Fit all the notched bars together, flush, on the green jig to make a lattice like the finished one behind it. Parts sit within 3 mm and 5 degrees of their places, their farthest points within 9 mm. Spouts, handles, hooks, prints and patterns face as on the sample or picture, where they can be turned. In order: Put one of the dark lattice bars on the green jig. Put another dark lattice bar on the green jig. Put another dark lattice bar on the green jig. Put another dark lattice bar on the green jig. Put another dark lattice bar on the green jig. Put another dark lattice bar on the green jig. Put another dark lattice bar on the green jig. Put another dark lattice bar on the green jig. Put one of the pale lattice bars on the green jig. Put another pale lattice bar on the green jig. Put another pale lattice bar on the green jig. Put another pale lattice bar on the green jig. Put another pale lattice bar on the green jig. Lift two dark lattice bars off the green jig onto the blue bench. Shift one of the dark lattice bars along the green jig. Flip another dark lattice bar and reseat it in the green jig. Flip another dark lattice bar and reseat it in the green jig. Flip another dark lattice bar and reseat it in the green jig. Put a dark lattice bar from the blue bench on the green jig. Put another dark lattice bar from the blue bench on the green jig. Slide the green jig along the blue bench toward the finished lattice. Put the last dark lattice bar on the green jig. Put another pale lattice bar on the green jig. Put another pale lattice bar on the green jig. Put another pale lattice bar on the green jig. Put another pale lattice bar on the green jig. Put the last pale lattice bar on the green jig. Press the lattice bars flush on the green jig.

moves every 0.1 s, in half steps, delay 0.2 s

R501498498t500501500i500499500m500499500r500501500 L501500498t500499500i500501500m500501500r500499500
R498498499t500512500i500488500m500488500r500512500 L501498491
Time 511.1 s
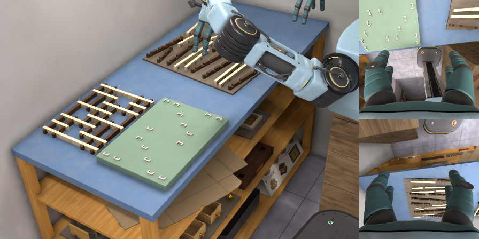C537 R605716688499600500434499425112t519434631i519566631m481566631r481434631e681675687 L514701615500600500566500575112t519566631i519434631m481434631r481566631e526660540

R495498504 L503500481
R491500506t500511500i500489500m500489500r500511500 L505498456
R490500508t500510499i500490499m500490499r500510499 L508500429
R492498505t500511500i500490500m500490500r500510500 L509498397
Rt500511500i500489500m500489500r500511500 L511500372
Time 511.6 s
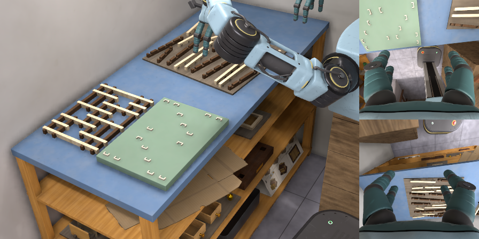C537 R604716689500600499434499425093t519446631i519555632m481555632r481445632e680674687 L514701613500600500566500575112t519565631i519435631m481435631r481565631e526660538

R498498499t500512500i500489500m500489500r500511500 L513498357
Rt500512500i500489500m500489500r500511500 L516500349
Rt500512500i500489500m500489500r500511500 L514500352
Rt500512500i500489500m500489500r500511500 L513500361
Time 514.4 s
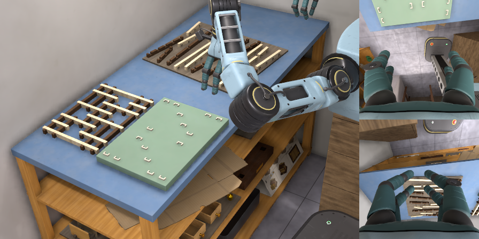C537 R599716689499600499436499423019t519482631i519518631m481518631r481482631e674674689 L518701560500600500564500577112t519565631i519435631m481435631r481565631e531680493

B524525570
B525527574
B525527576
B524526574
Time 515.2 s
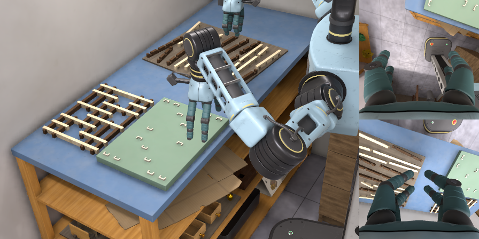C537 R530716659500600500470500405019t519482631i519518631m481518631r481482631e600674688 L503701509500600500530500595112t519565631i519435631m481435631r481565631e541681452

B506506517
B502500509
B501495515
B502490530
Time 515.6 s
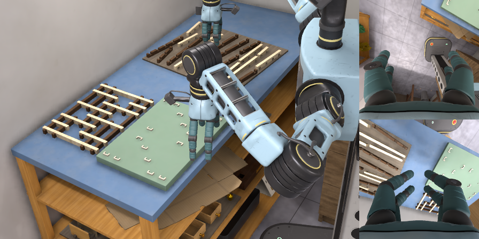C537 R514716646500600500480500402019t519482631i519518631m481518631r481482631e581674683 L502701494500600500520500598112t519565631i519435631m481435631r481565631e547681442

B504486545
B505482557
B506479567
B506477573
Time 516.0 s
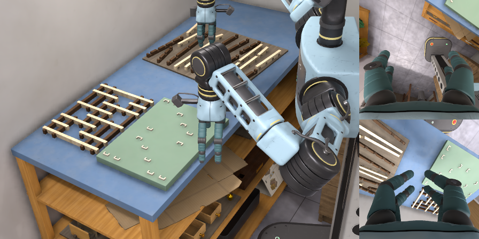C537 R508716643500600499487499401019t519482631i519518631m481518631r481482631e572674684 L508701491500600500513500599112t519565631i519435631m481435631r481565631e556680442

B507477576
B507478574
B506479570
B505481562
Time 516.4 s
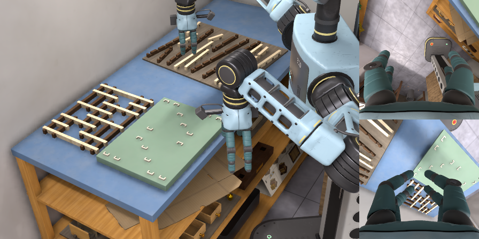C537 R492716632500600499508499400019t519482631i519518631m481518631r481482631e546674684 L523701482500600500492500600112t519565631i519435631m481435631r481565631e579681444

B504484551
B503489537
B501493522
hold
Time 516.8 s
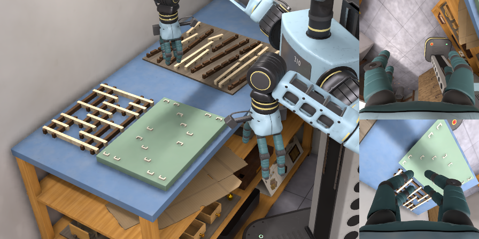C537 R479716619500600499526499403019t519482631i519518631m481518631r481482631e523674680 L537701477500600500474500597112t519565631i519435631m481435631r481565631e599681450

hold
hold
hold
hold
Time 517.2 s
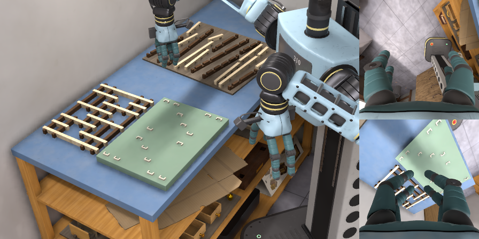C537 R477716616500600499529499404019t519482631i519518631m481518631r481482631e518674679 L540701477500600500471500596112t519565631i519435631m481435631r481565631e604681452

hold
R502502501 L502502501
R502514501e498514499 L502514501e500514500
R502528501e498530499 L502528501e500530500
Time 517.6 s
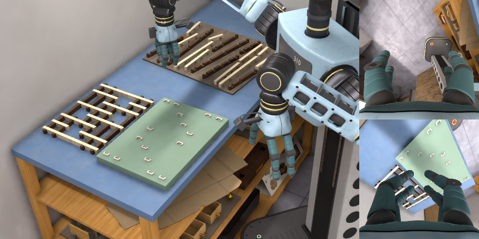C537 R477716615500600499529499404019t519482631i519518631m481518631r481482631e518674679 L540701476500600500471500596112t519565631i519435631m481435631r481565631e604681452

R502540501e498542499 L502540501e497542501
R502540501e498542499 L502540501e497542501
R502528501
hold
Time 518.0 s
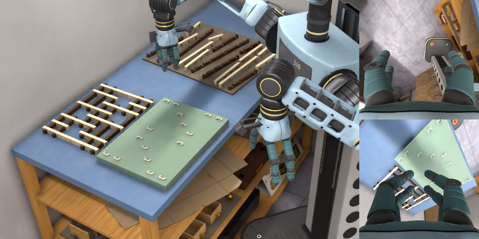C537 R477721615500600499529499404019t519482631i519518631m481518631r481482631e518677679 L540706476500600500471500596112t519565631i519435631m481435631r481565631e604684452

hold
hold
hold
hold
R500500500499500502500 L502500501
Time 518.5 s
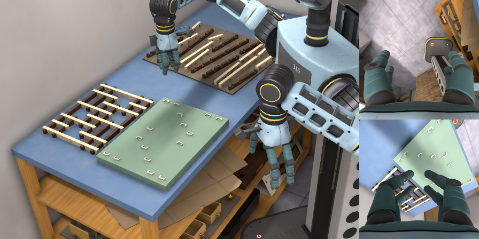C537 R477723616500600499529499404019t519482631i519518631m481518631r481482631e518681679 L540708476500600500471500596112t519565631i519435631m481435631r481565631e603687452

R495504497495504504500
R485508490488508507500
R472516484481514511500
R458520480473518516500
R446524477465524521500
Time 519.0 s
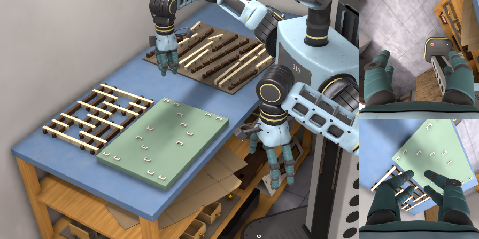C537 R476724615498600496527497404019t519482631i519518631m481518631r481482631e518681679 L540708476500600500471500596112t519565631i519435631m481435631r481565631e603687452

R432524476458530525500
R421522475450534530500
R407516478444540535500
R398506485438542541500
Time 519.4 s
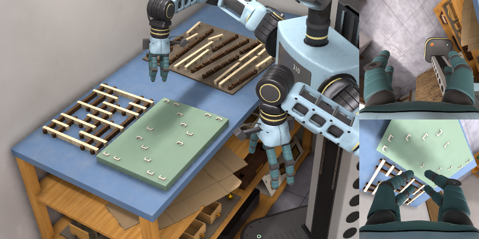C537 R466728610486597480515482403019t519482631i519518631m481518631r481482631e519685681 L540708476500600500471500596112t519565631i519435631m481435631r481565631e603688452

R392496498431546544500
R392484514425546550500
R394470532423546553500
R401456555421546556500
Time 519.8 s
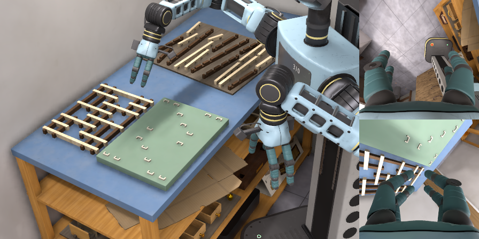C537 R450729607460581456501453412019t519482631i519518631m481518631r481482631e523692686 L540708476500600500471500596112t519565631i519435631m481435631r481565631e603688452

R410448580418546557500
R424448608413544554500
R442456631411538550500
R468466646413524547500
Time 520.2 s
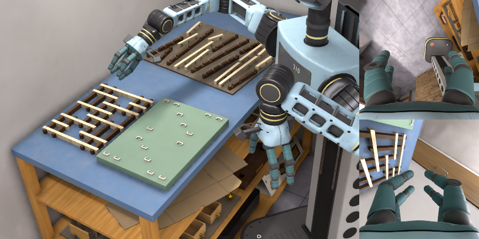C537 R433722615429543444500421439020t519482631i519518631m481518631r481482631e531699692 L540708476500600500471500596112t519565631i519435631m481435631r481565631e604688452

R497466645435504553500
R522460621478478567500
R536460585533462578500
R537474550576456585500 L503500499
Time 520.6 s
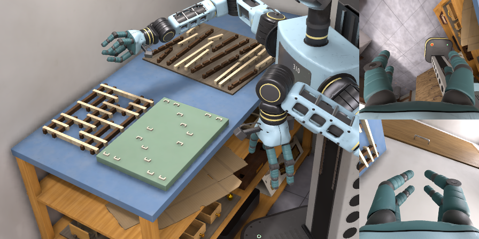C537 R427715637417498445518405476020t519482631i519518631m481518631r481482631e541704696 L540708477500600500471500596112t519565631i519435631m481435631r481565631e603688452

R533500533606456582500
R530534536619458574500
R526568552626458559500
R525594576625460542500
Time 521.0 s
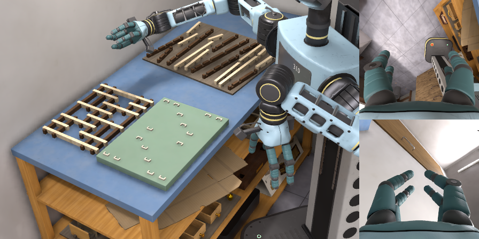C537 R432711645435490425562436455020t519482631i519518631m481518631r481482631e543704697 L540708477500600500471500596112t519565631i519435631m481435631r481565631e603688452

R526612604624464525500
R527620632621468508500
R532618654616474493500
R539608672609480482500
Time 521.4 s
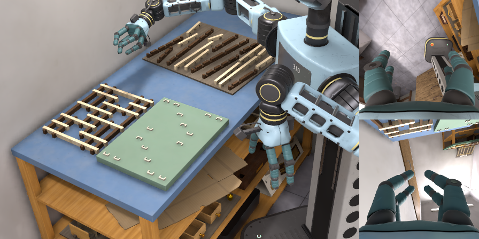C537 R437726657450530418583489446020t519482631i519518631m481518631r481482631e540703696 L540708477500600500471500596112t519565631i519435631m481435631r481565631e604688452

R549594683600488474500
R557576686593494467500
R567560681581498462500
R572542670574502459500
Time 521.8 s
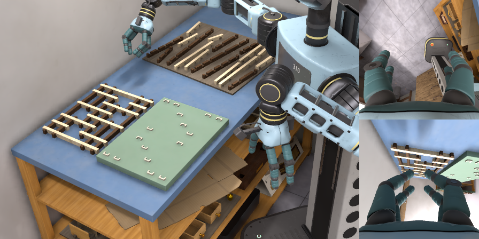C537 R443744683463574444589511456020t519482631i519518631m481518631r481482631e537702695 L540708477500600500471500596112t519565631i519435631m481435631r481565631e604688452

R575526653564506460500
R573514635554508461500
R570504614544510464500
R560498591536510470500
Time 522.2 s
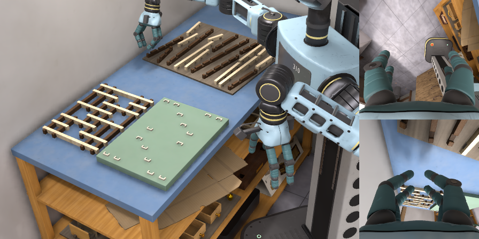C537 R454752710481595477591508459020t519482631i519518631m481518631r481482631e535702694 L540708477500600500471500596112t519565631i519435631m481435631r481565631e603688452

R550496570530508476500
R537494550521506482500
R524494530
R513496513506502494500
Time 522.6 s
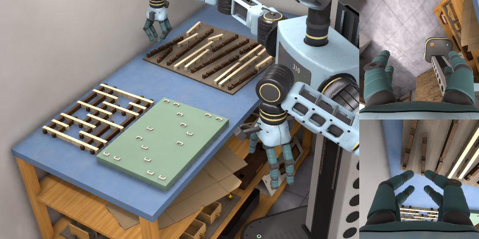C537 R464752726496600496590501456020t519482631i519518631m481518631r481482631e534701694 L540708477500600500471500596112t519565631i519435631m481435631r481565631e603688452

R507498504
hold
hold
hold
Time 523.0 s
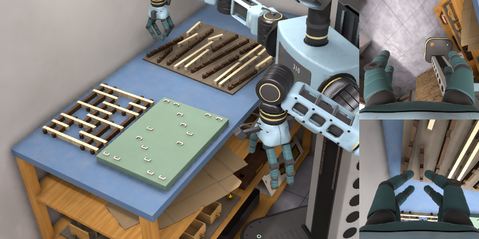C537 R466752728500600499589500455020t519482631i519518631m481518631r481482631e534701693 L540708477500600500471500596112t519565631i519435631m481435631r481565631e603688452

hold
hold
R502496497
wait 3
R503502499
R504508498
R506520499
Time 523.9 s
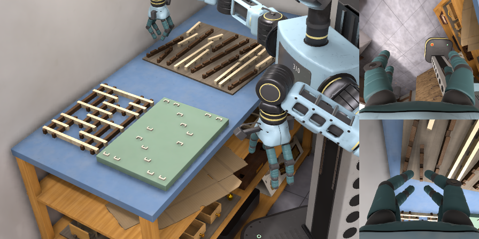C537 R466751728500600500589500455020t519482631i519518631m481518631r481482631e534701694 L540708477500600500471500596112t519565631i519435631m481435631r481565631e603688452

R509532501
R511544502
R513552501502502501500
R513552501
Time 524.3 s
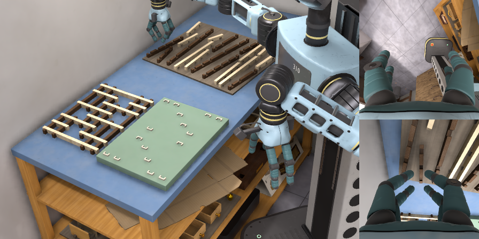C537 R467755728500600500589500455020t519482631i519518631m481518631r481482631e535702694 L540708477500600500471500596112t519565631i519435631m481435631r481565631e603688452

R512550500
R509540501
R507528500
R506516499
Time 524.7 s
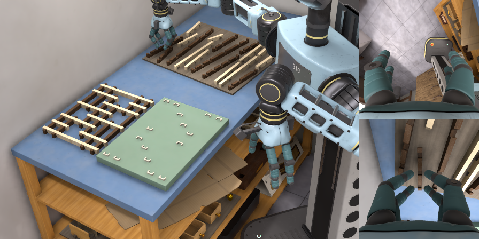C537 R468763729500600500589500454020t519482631i519518631m481518631r481482631e537703695 L540708477500600500471500596112t519565631i519435631m481435631r481565631e603688452

R504508500
hold
R503500499
hold
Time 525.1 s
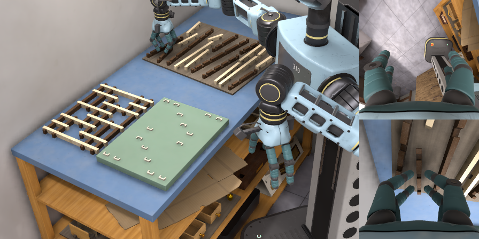C537 R469766729500600500589501454020t519482631i519518631m481518631r481482631e537703695 L540708477500600500471500596112t519565631i519435631m481435631r481565631e603688452

hold
hold
R503510499501502498500
R503522499
R503532499
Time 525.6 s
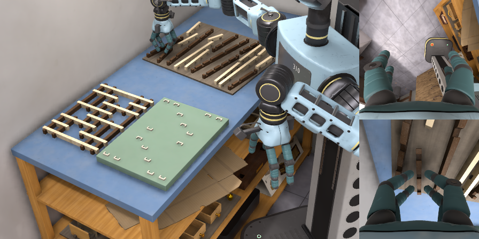C537 R469766729500600500589501454020t519482631i519518631m481518631r481482631e537703695 L540708477500600500471500596112t519565631i519435631m481435631r481565631e603688452

R501534498
R502530501
R502522501
R502512501
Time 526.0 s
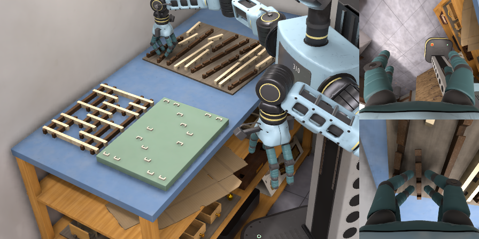C537 R469771729501600501588500453020t519482631i519518631m481518631r481482631e536704694 L540708477500600500471500596112t519565631i519435631m481435631r481565631e603688452

hold
hold
Rt500506500i500494500m500494500r500505500
hold
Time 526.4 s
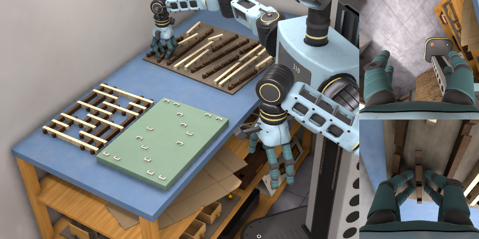C537 R469774729500600501588500453020t519482631i519518631m481518631r481482631e535704694 L540708477500600500471500596112t519565631i519435631m481435631r481565631e603688452

Rt500506500r500506500
Rt500506500i500494500m500494500r500506500
Rt500501500i500499500m500494500r500506500
Rt500503498i500495498m500495498r500504498
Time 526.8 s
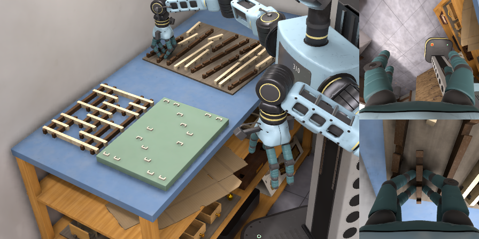C537 R469774729500600501588500453010t519488632i519514632m481513631r481487631e535704694 L540708477500600500471500596112t519565631i519435631m481435631r481565631e603688452

Rt500508496i500487494m500488494r500511495
Rt500513493i500480490m500482490r500518490
Rt500513494i500480490m500481490r500520490
R502490497
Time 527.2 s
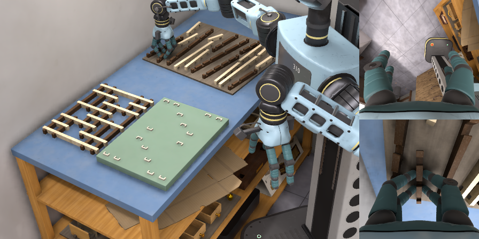C537 R469774729500600501588500453007t519489631i519512631m481511631r481488631e535704694 L540708477500600500471500596112t519565631i519435631m481435631r481565631e603688452

R502478497r500518491
R502458494
R502440489
R497434472
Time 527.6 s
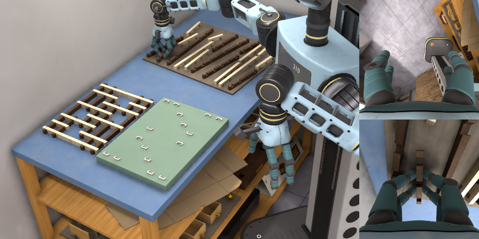C537 R468772729500600501588500453006t519490630i519512631m481511631r481489631e535704694 L540708477500600500471500596112t519565631i519435631m481435631r481565631e603688452

R495438449
R488454419498502499500
R484470392
R480484368
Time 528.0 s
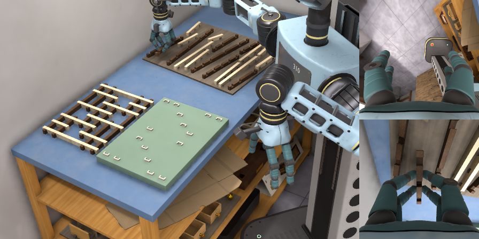C537 R468763724500600501588500453006t519490630i519512631m481511631r481489631e538702695 L540708477500600500471500596112t519565631i519435631m481435631r481565631e603688452

R478492356499502502500
R477496347499504502500
R476498345
R477500343498504499500
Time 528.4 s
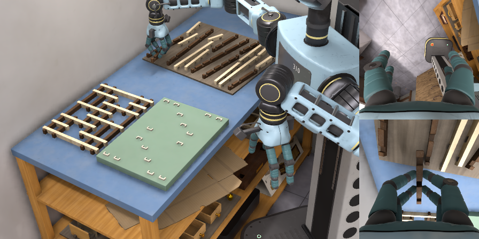C537 R464760705500600501588500452006t519490630i519512631m481511631r481489631e540702696 L540708477500600500471500596112t519565631i519435631m481435631r481565631e603687452

R477500343
R477500343497504498500
R477500343
R477500343497504501500e434506465
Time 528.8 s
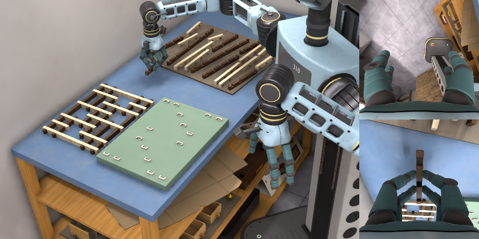C537 R460760681500600502587500450006t519490630i519512631m481511631r481489631e536702694 L540708477500600500471500596112t519565631i519435631m481435631r481565631e603687452

R477500343e430504457
R476498345e426504448
R476498345497502501500e423502441
R478498346498504499500
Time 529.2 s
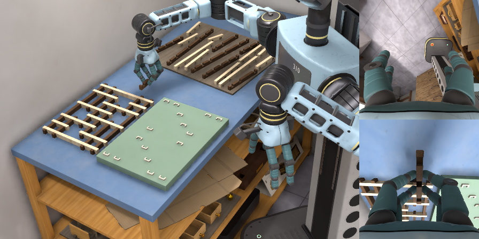C537 R456761656500600501586500449006t519490630i519512631m481511631r481489631e526704689 L540708477500600500471500596112t519565631i519435631m481435631r481565631e604687452

R478498346
R478498346
R478498346499502502500
R478500346499504502500
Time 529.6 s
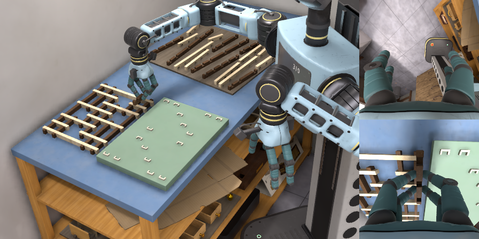C537 R452761632501600501585500447006t519490630i519512631m481511631r481489631e514704679 L540708476500600500471500596112t519565631i519435631m481435631r481565631e604688452

R478500346
R475500346499504502500
R477498347
R477498355
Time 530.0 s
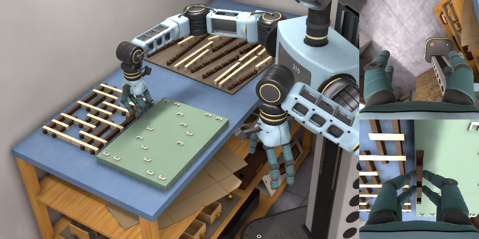C537 R448761608501600501584500446006t519490630i519512631m481511631r481489631e503705664 L540708476500600500471500596112t519565631i519435631m481435631r481565631e604688452

R479498366499502502500
R483502385
R486506403499502502500
R490514430499502502500
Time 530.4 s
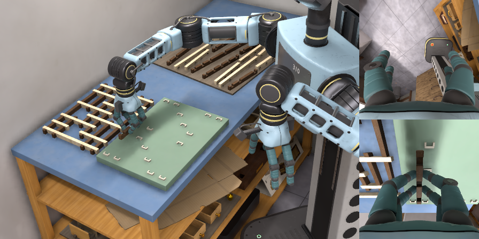C537 R444761586501600501583500445006t519490630i519512631m481511631r481489631e496706644 L540708476500600500471500596112t519565631i519435631m481435631r481565631e604688452

R492522452
R496524473
R499522487
R500516496
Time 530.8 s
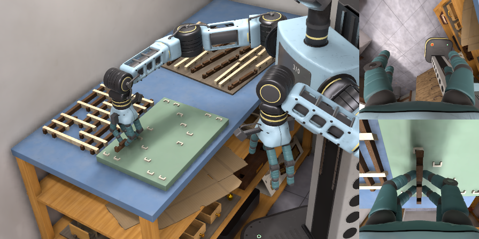C537 R442763574501600501583500444006t519490630i519512631m481511631r481489631e495706629 L540708476500600500471500596112t519565631i519435631m481435631r481565631e604688452

R501510498499500502500
hold
hold
R502500504t500511495m500481490
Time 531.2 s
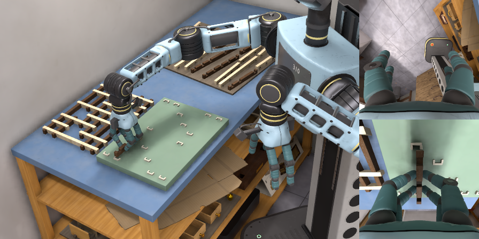C537 R442766573500600501583500444006t519490630i519512631m481511631r481489631e495707627 L540708476500600500471500596112t519565631i519435631m481435631r481565631e604688452

hold
hold
hold
hold
hold
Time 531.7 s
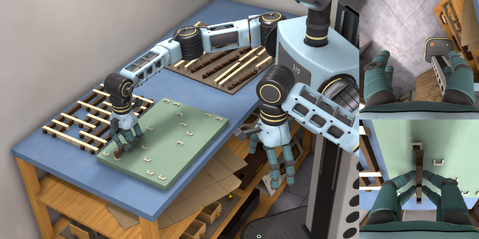C537 R442766573500600501583500444006t519490630i519512631m481511631r481489631e495708627 L540708476500600500471500596112t519565631i519435631m481435631r481565631e604688452

R502498504
R501500506
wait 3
R503498507
R504500509500498500500
R501504513498496499500
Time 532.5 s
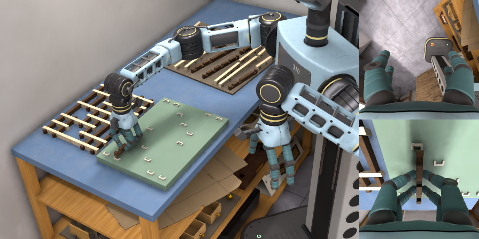C537 R441766573500600501583500444006t519490630i519512631m481511631r481489631e495708628 L540708476500600500471500596112t519565631i519435631m481435631r481565631e604688452

R501508513
R501510510
R502512508
R502512504
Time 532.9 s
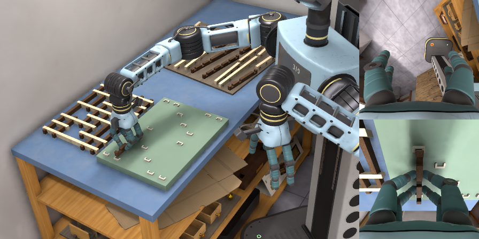C537 R442767574501600500584499445006t519490630i519512631m481511631r481489631e495708629 L540708476500600500471500596112t519565631i519435631m481435631r481565631e604688452

R502512504
R502510501
R501508503t500508497i500485493m500485493r500514493
R501508503t500503499i500495498m500495498r500505498
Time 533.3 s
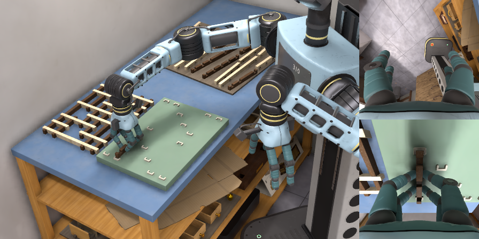C537 R442769575501600500584499445006t519490630i519512631m481511631r481489631e495709629 L540708476500600500471500596112t519565631i519435631m481435631r481565631e604688452

Rt500499500i500501500m500501500r500499500
R502500504499500502500t500497500i500503500m500503500r500497500
Rt500495500i500505500m500505500r500495500
Rt500494500i500505500m500505500r500494500
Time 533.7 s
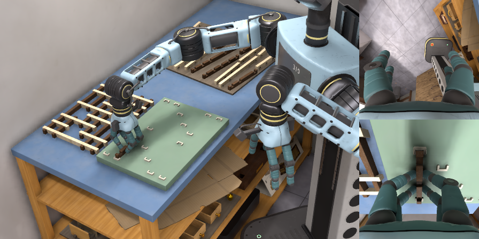C537 R441770575501600500584499445009t519488631i519513631m481513631r481487631e495709629 L540708476500600500471500596112t519565631i519435631m481435631r481565631e604688452

Ri500505500r500496500
R502500501i500504500
hold
Ri500501500
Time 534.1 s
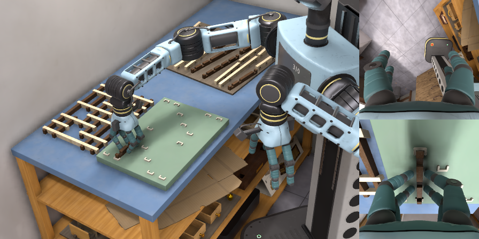C537 R441770575500600500584500445020t519482631i519518631m481517631r481482631e495709630 L540708476500600500471500596112t519565631i519435631m481435631r481565631e604688452

Ri500499500
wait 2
R502490501
R502482501t500500501
R502468504
R505462508
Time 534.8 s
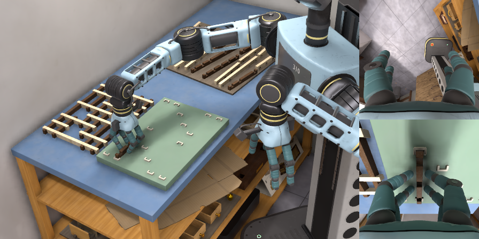C537 R441769575500600500584500445021t519482631i519518631m481518631r481482631e495709630 L540708476500600500471500596112t519565631i519435631m481435631r481565631e604688452

R511464519
R522474536t500500499
R535484560500502500500
R548490585500504500500
